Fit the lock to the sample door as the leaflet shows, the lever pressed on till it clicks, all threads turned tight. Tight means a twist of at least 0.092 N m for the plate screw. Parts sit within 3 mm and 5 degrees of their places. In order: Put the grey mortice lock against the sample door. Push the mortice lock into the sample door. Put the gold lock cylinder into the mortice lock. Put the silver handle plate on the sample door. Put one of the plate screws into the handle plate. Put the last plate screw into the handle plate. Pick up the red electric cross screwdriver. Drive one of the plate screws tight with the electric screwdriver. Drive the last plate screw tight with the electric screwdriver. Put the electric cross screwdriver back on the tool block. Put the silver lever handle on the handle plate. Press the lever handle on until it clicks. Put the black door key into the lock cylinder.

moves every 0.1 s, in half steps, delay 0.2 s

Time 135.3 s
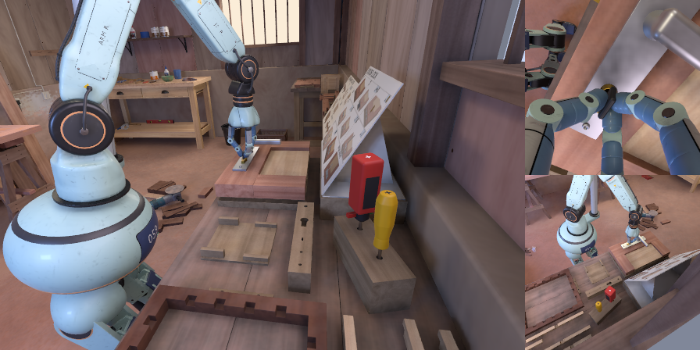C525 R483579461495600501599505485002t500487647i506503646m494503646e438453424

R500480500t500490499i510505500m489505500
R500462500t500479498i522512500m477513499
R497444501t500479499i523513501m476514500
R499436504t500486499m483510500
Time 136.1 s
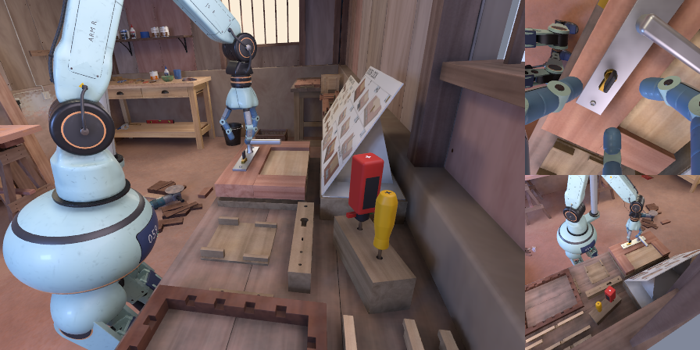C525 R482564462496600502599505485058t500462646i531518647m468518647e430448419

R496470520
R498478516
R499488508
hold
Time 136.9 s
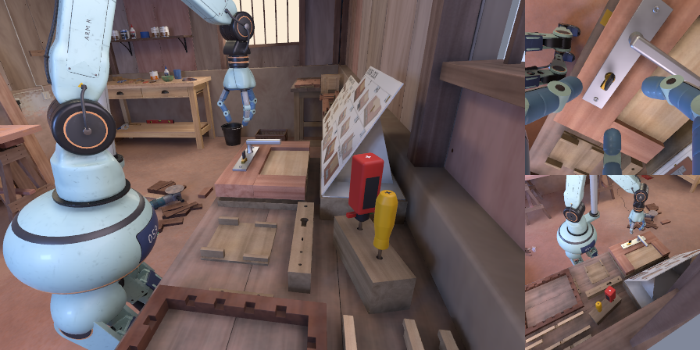C525 R481553467495600501599505485060t500462647i532519647m467519647e427447417

hold
hold
hold
hold
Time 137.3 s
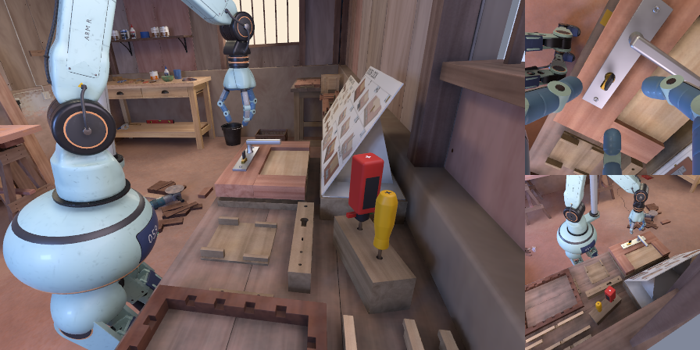C525 R481553467495600501599505485060t500462647i532519647m467519647e427447417

hold
hold
hold
hold
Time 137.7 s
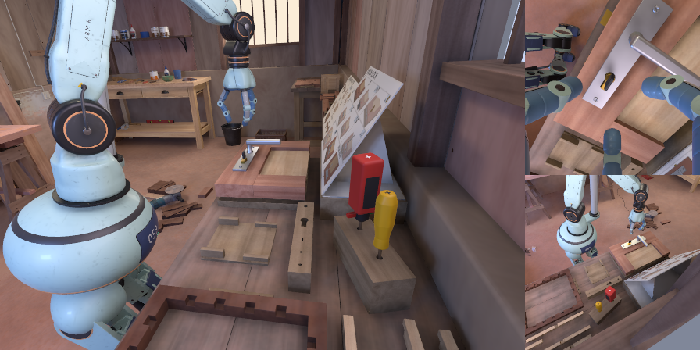C525 R481553467495600501599505485060t500462647i532519647m467519647e427447417

done
